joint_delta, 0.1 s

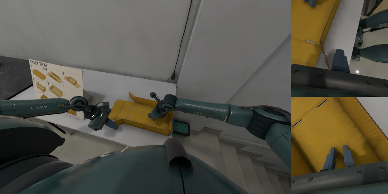R joints 70 16 -98 92 -118 52 18, 448 68 18, 19 40 -90, 90 -43 0, 20. L joints 37 84 -70 125 -78 44 -62, 299 231 58, 4 -60 -80, -100 -7 1, 0. Torso joints 338. Base. Camera 106 19 536, 67 17 -72, 25 -97 0

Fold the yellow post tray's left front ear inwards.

R492492494482500495493500 L496492497491496497497500
